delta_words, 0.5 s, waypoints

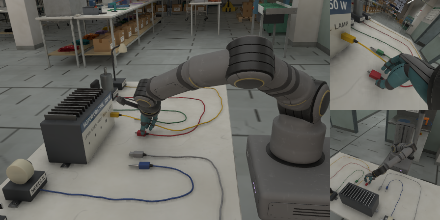R -83 451 877, -29 95 13, 39 -1 92, 29, tips 12 18 104, 17 60 106, 3 60 105. Base. Camera 477, -2 40 92, 100 4 0

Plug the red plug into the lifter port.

R left 3 down 11 away 1 tipaway 0 close 1t500500500i500500500m501501500 B500500500
